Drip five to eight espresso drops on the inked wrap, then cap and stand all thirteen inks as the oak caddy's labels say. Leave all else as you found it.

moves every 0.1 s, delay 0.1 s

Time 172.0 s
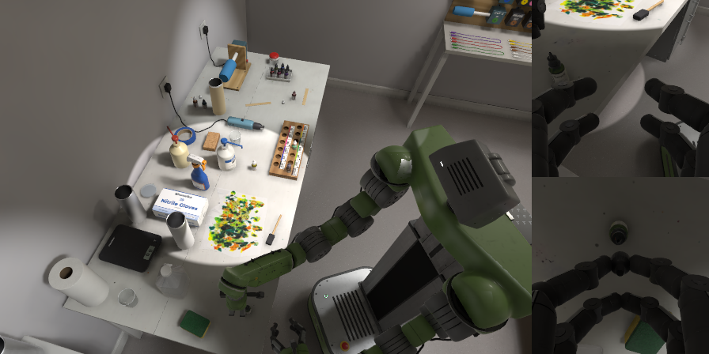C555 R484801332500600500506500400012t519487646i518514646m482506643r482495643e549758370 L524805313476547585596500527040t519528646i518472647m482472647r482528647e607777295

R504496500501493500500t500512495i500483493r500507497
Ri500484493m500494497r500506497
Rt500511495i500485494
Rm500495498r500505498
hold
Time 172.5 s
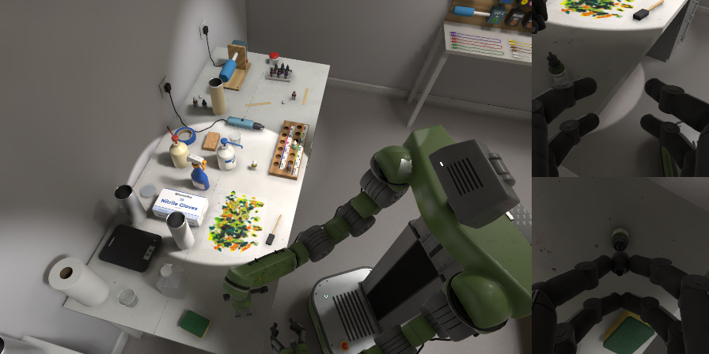C555 R487799331500600501520501402012t519486646i518514646m482506643r482494643e550756370 L524805313476547585596500527040t519528646i518472647m482472647r482528647e607777295

hold
hold
L500500502
hold
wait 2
R502502500504499501500
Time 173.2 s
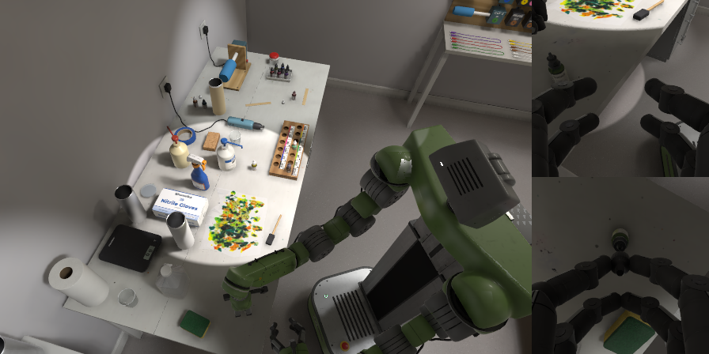C555 R487799331500600501520501402012t519486646i518514646m482506643r482494643e550756370 L523805313476547585596500527040t519528646i518472647m482472647r482528647e607777296

R502506498509498502500
R502512495516495504500e502492482 Le499501499
R502517494522493506500e502491475
R502521494523493506500
R502521495521494505500
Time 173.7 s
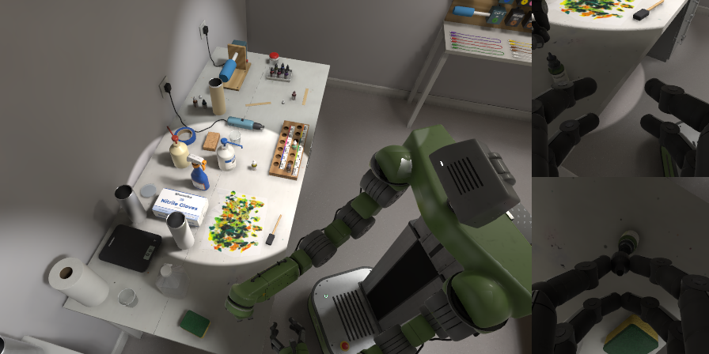C555 R487804330494597522525523406012t519486646i518514646m482506643r482494643e551754363 L523805313476547585596500527040t519528646i518472647m482472647r482528647e607778296

R502517497514496503500
R502514499507498502500 L501499501
R501509501
R501504501
R501501501500500500500
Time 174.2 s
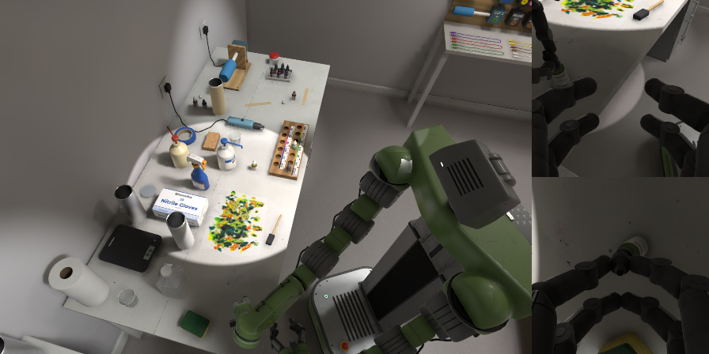C555 R487812329488590543529544415012t519486646i518514646m482506643r482494643e552753355 L524805313476547585596500527040t519528646i518472647m482472647r482528647e607778296

hold
Rt500512495i501484494m500493497r500507497
hold
hold
R501499502
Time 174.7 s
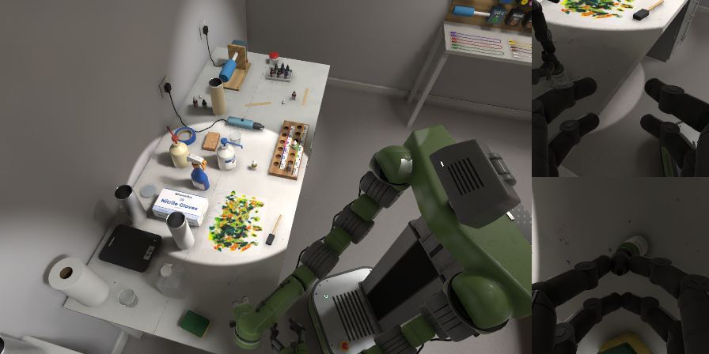C555 R487812329488589543529545415012t519486646i518514646m482506643r482494643e551753355 L524805313476547585596500527040t519528646i518472647m482472647r482528647e607778296

R501497502
R501497503498500499500
R500497504495500499500
R500498505491500498500t500511495i501485493m500494497r500505497
R500498506488500496500
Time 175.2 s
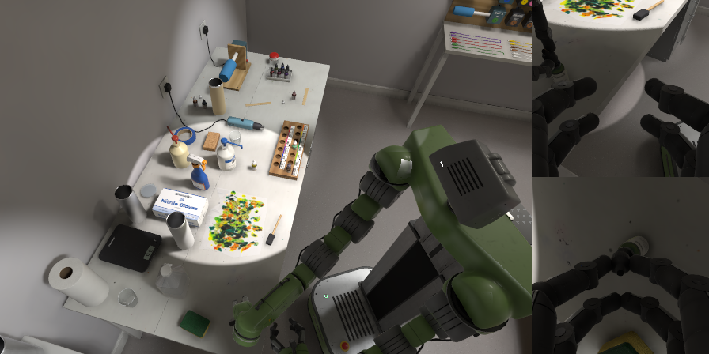C555 R487811329489591540530542414012t519486646i518514646m482506643r482494643e552754356 L524805313476547585596500527040t519528646i518472647m482472647r482528647e607778296

R499498506487500495500
R499499505487500495500i501484493m500493497r500507497
R499500505487500495500t499513494i501481492m500491496r500509496
R499499504488501496500t499514494i501480491r500510495
R500499504490501497500i501480491m500491495
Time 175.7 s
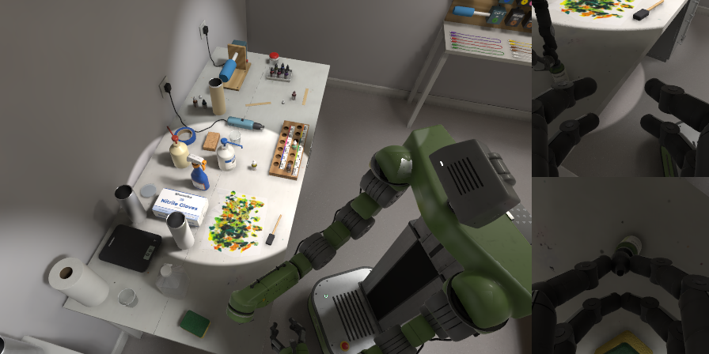C555 R486811331496598519532519407012t519487646i518514646m482506643r482494643e551758365 L524805313476547585596500527040t519528646i518472647m482472647r482528647e607778296

R501500503492500497500i501481492r500509496
R500500503493500498500i501481492m500491496
R500501502494500498500
R501502501495500498500
R501503501497500499500
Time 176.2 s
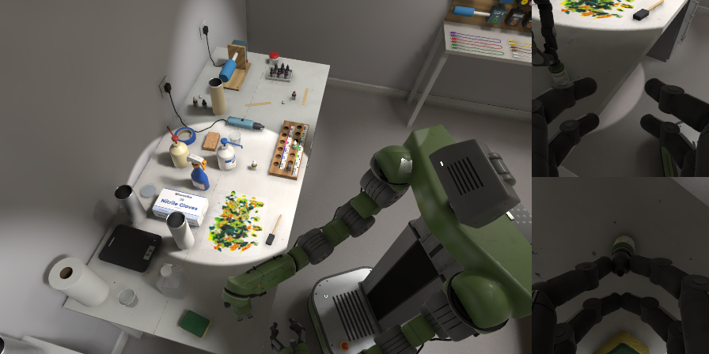C555 R486812332501600504532504405012t518487646i518514646m482506643r482494643e551761369 L524805313476547585596500527040t519528646i518472647m482472647r482528647e607778296

R501503500
R501503500499501500500
R501503501500509500500t501513495
R501503503500519500500
R501503506500531500500
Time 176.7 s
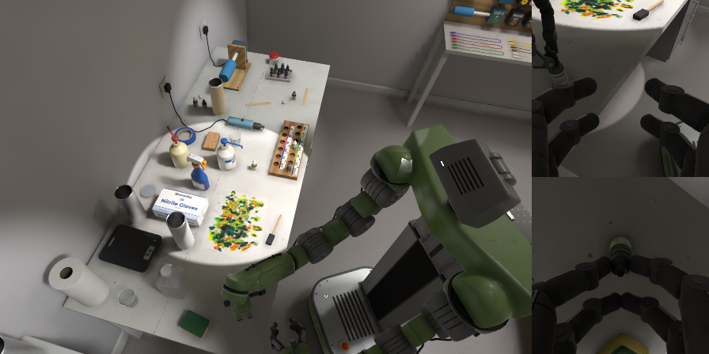C555 R486813331502600501528500404012t518487646i518514646m482506643r482494643e550762370 L524805313476547585596500527040t519528646i518472647m482472647r482528647e607778296

R502503508500540500500
R502503508501544500500t500512495i500482493m500492496r500508496
R503502508501546500500
R505503508500546500500i500483493m500493497r500507497
R505503507500544500500
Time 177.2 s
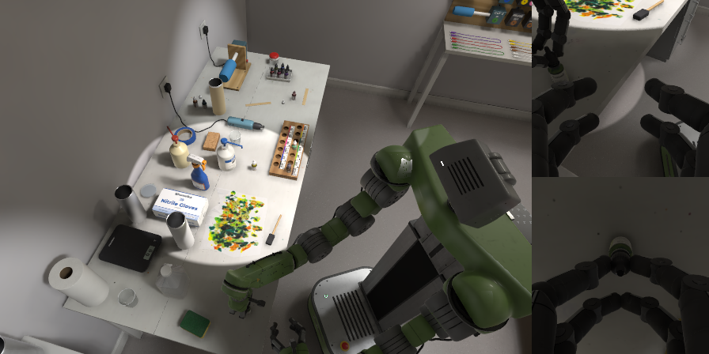C555 R486813334502600500461501408012t519487646i518514646m482506643r482494643e551765372 L524805313476547585596500527040t519528646i518472647m482472647r482528647e607778296

R505503505501537499500
R505502504501527499500
R503502503500515500500
hold
hold
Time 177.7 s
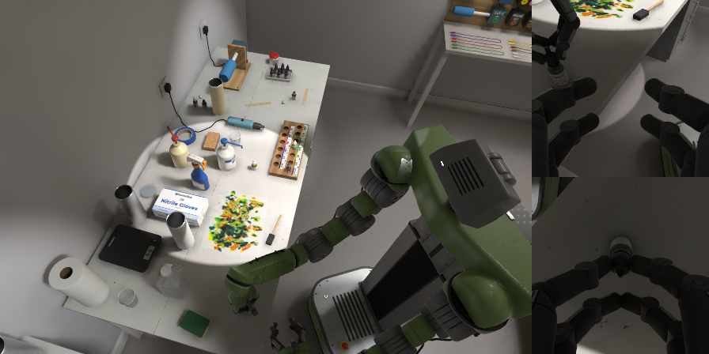C555 R488813336502600498418501443012t519487646i518514646m482506643r482494643e552769374 L524805313476547585596500527040t519528646i518472647m482472647r482528647e607778296

R502499501501500500500 L505502498502500500500t499501500i500499500m500499500r500501500
R502495501501498500500 L511505495504500501500
R503490499500490500500 L520510491508500502500
R504487497499481500500 L527513488510501503500m500499500r500501500
R507489495498468501500 L529514487511501503500
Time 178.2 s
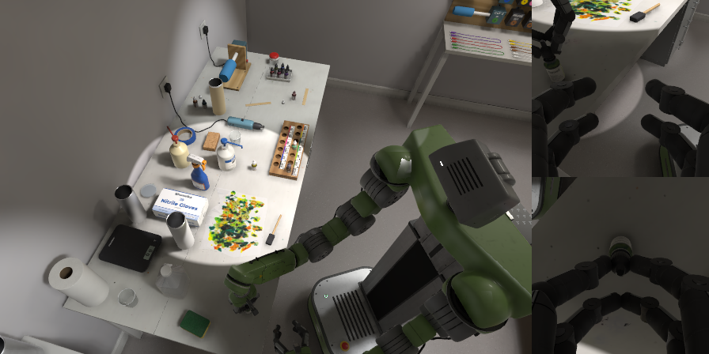C555 R488811336503600498420501439012t519487646i518514646m482506643r482494643e552768374 L528807311475541588596500527042t518529646i518471647m482472647r482528647e610779295

R510493493497457501500 L525513488510500503500
R512495490496450501500 L517509492507500502500
R513496490496448502500 L510505496504501501500
R515497490496447503500
R517497489496447503500 L502500500
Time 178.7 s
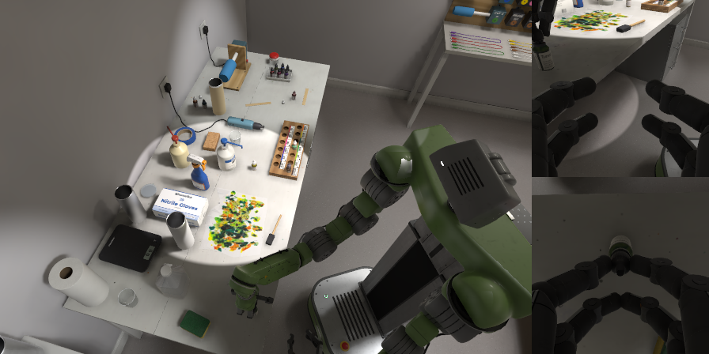C555 R493807332503600495484495401012t519487646i518514646m482506643r482494643e555766373 L538813306474526593596500526042t518529646i518471647m482471647r482529647e613780295

R518496490496447503500i501484494 L501499501500500500500
R519496491495448503500
R521496491495448504500
R522496492495447505500
R523496494496447505500
